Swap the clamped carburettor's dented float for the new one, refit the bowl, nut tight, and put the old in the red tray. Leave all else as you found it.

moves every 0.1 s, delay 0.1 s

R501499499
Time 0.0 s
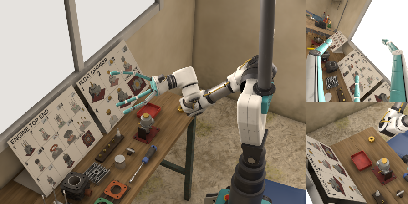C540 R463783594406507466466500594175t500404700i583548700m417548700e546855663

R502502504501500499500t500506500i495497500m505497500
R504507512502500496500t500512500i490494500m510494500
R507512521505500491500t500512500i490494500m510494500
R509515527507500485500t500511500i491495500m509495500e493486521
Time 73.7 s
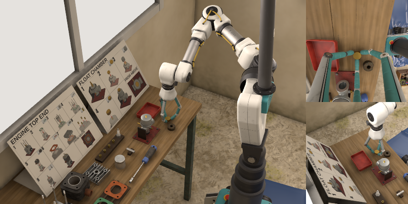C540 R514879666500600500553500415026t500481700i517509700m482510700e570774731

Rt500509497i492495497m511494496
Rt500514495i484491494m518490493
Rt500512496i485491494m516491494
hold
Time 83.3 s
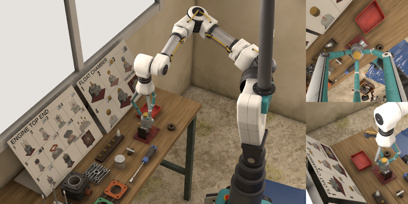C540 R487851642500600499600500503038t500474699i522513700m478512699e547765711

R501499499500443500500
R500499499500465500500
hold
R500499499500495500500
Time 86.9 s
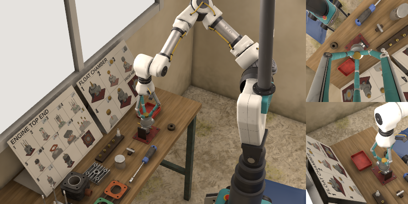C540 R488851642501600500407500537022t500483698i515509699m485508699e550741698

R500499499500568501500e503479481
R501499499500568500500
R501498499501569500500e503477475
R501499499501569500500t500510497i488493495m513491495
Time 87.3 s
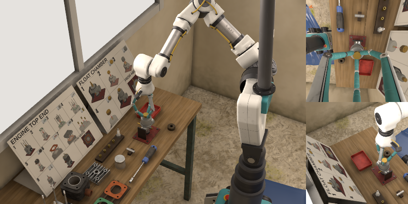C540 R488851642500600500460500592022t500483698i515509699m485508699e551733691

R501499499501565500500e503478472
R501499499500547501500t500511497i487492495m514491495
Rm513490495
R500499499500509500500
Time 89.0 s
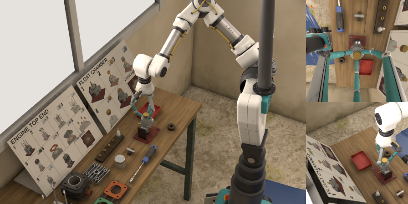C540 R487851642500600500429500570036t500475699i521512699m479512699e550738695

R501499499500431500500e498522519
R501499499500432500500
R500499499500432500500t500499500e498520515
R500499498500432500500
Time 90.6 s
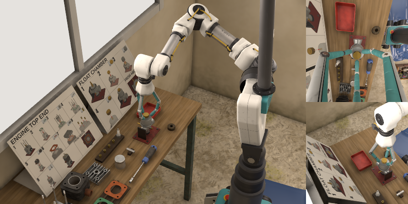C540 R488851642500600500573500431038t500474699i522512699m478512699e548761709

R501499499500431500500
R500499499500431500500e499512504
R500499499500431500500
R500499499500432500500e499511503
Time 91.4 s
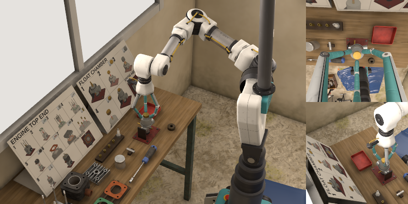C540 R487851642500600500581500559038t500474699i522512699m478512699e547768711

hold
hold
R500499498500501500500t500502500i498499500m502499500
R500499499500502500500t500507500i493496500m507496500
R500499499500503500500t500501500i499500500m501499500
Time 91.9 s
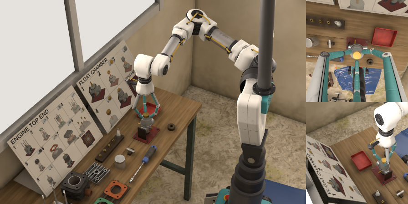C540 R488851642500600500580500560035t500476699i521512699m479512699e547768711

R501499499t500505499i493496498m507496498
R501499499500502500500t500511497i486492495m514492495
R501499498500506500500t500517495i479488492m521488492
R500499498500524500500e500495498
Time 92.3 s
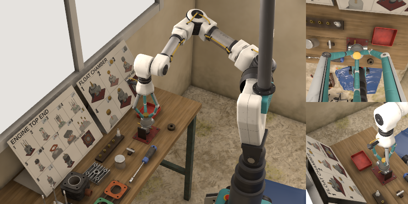C540 R488851642500600500581500558023t500481698i516508698m484509698e547768711

R501499498500544500500
R501499499501559500500i480491493
R501499499501566500500i479492493m518487493e502489498
R500499499501568500500
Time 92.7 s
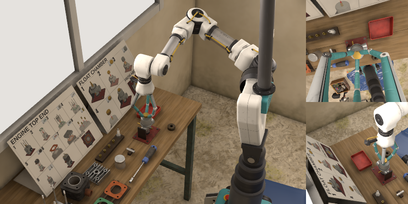C540 R488851642500600500599500513022t500482698i516508698m486509698e547765710

R501499499500569501500e503487498
R501499499500569501500
R501499499500568500500e503487497
R500499499500568500500
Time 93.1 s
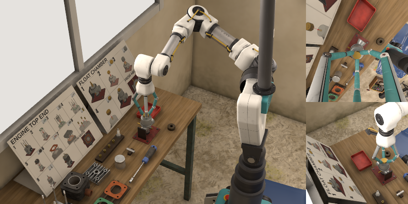C540 R488851642500600500579500439022t500482698i515508698m485509698e548761709

R500499499500568500500
R501499499500569500500e501487494
R501499499500569500500
R501499499500569500500
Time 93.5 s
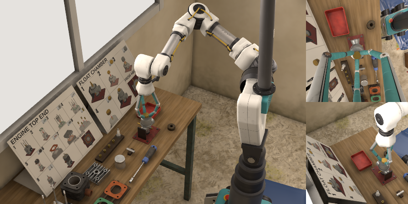C540 R487851642500600500513500401022t500482698i515508698m485509698e548756707

R500499499500569500500e501485492
R501499499500568500500
R501499499500568500500
R501499499500568500500i479492492e502484491
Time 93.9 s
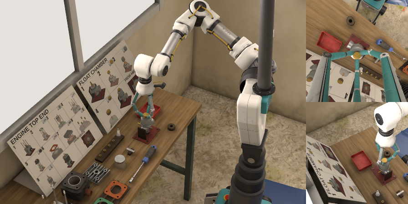C540 R487851642500600500439500421022t500482698i515508698m485509698e549751705

R501499499500569500500
R501499499500569500500e501482487
R500499499500569500500
R500499499500568500500e502481486
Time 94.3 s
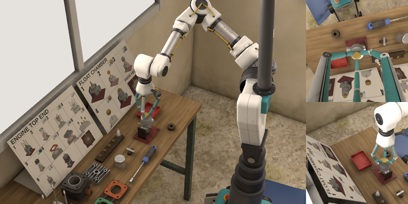C540 R488851642500600500401500488022t500483698i515509698m485509699e550745701

R501499499500568500500
R501499499500569500500e502479482
R501499499500569500500
R501499499500569500500e502479479
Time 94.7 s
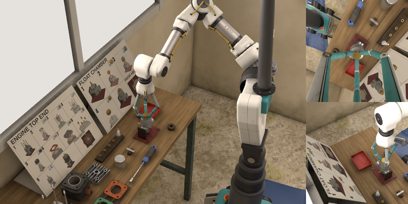C540 R488851642500600500421500562022t500482698i515509698m485509698e551738695

R501499499500568500500
R501499499500568500500e502479475
R501499499500565500500
R501499499501547500500
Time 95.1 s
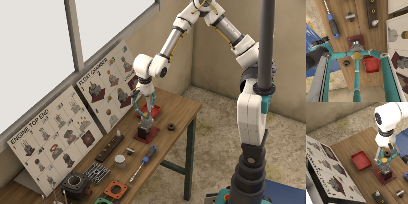C540 R487851642500600499488501599022t500482698i515509698m485509698e552730687

hold
R501499499500509500500
hold
hold
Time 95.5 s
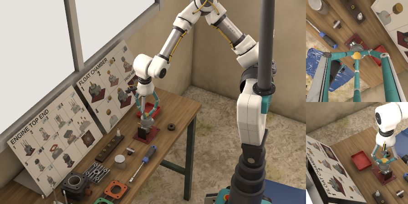C540 R487851642500600500519500598022t500482698i515509698m485509698e552728685

Ri479491492m519489492
R501499499501499500500t500506499i489495497m510494497
R501499499501498500500t500499500i499500500m500500501
R501499499500485500500i501501500m499500500
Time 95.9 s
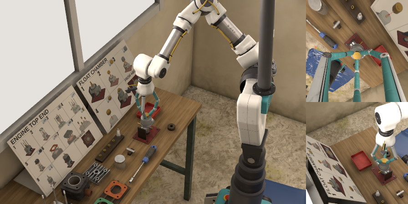C540 R488851642500600500519500598024t500481698i516509699m484509699e552728685

R501499498500465500500t500499500i501501500m499501500e497514516
R500499499500446500500t500499500i501501500m498501500
R500499498500436500500t500498500i502501500m498501500e496523525
R500499499500432500500m498501500
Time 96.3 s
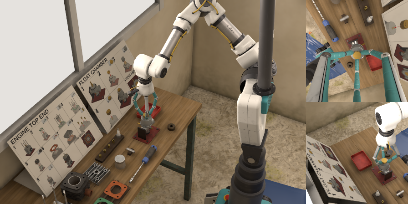C540 R488851642500600500469500595029t500479698i518511699m482510699e551734691

R501499499500432500500t500498500i503501500m497502500e496524523
R501499499500431500500t500498500i503501500m497502500
R500499499500431500500t500497501i502501500e496523518
R500499498500431500500
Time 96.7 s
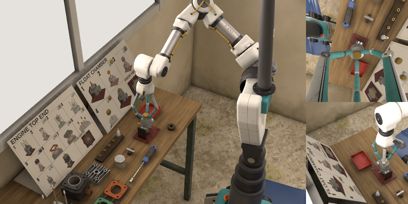C540 R488851642500600500411500545035t500476699i521512699m479512699e550741698

R500499498500431500500e497521515
R501499498500431500500i501501500
R501499499500431500500m499500500e497520512
R500499499500432500500
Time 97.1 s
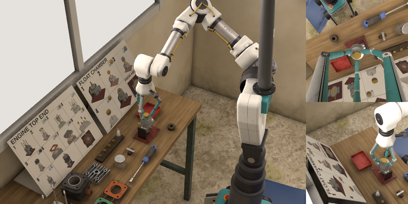C540 R488851642500600500405500468037t500475699i522513699m478512699e549748703

R500499499500432500500e498519511
R500499499500431500500
R501499499501431500500e498516508
R501499498501431500500
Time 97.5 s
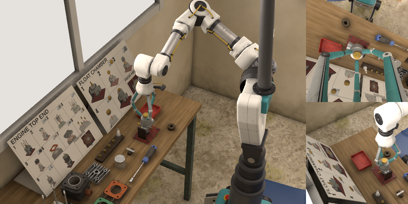C540 R487851642500600500456500410038t500475699i522513699m478512699e549754706

R501499498501431500500e498516507
R501499498500431500500e498516507
R501499499500431500500
R501500499500431500500e498515506
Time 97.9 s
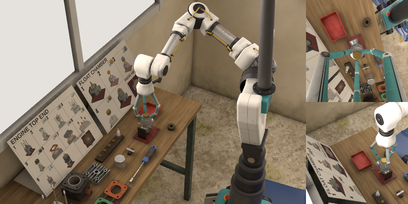C540 R488851642500600500533500406038t500475699i522513699m478512699e548759708

R500500499500431500500
R500500499500431500500e499513505
R500498499500431500500
R501498499500431500500e499512504
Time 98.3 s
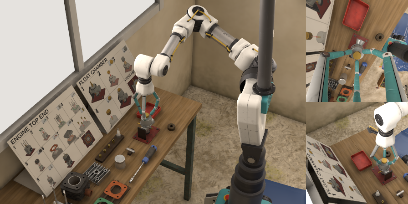C540 R487851642500600500591500458038t500475699i522513699m478512699e547763710

R501499499500431500500
R500499499500432500500e500510504
R501499499500432500500
R500499498500443500500
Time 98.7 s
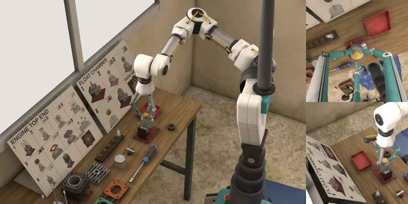C540 R488851642500600500594500534038t500475699i522513699m478512699e547767711

R501499498500464500500
hold
R500499499500495501500
hold
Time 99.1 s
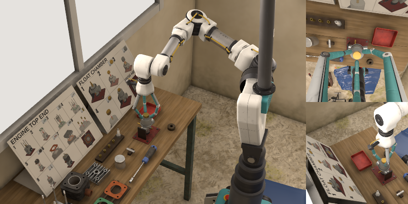C540 R488851642500600500578500562038t500475699i522513699m478512699e547769711

hold
R501499498500501500500t500502500i498499500m502499500
R501499498500502500500t500508500i494496500m507497500
Rt500501500i499499500m502500500
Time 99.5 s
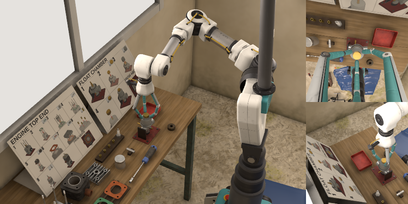C540 R488851642500600500579500562032t500478699i520512699m480511699e547769711

R501498499500503500500t500506498i492495498m508495498
Rt500503500i498499500m502498500
R500499499500506500500i497499501m503498501
R500499499500524500500t500501499i497499499m503498499e501494499
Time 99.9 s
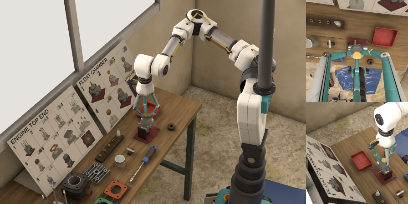C540 R488851642500600499581500559025t500481700i517510699m484509699e547769712

R500499499501544500500t500508497i488494496m512493496
R501499499501560500500t500513495i481489492m519488492
R501499499500566500500t500514496m519488492e501490497
R501499499500568500500
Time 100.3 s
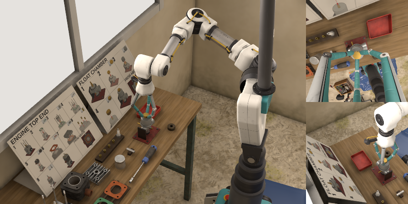C540 R488851642500600500600500505022t500482698i516508698m486509699e547766711

R500499499500569500500i482491493
R500499499500569500500e502488496
R501499499500569500500
R501499499500569500500
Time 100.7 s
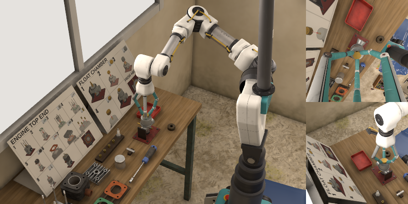C540 R487851642500600500574500433022t500483698i515508698m486509699e548761709

R501499499500569500500e500488494
R501499499500569500500
R501499499501568500500
R501499499500568500500e501487494
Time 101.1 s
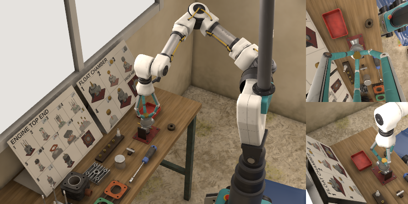C540 R487851642500600500504500400022t500483698i515508698m486509699e548757708

R501499499500569500500i481492493
R501499499500569500500e501485492
R501499499500569500500
R500499498500569500500e502482490
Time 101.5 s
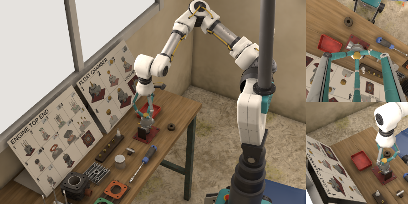C540 R488851642500600500432500427022t500483698i515509698m485509699e549752705

R501499498500569500500
R501499499500569500500e502482489
R501499499500568500500
R500499499500568500500e502482487
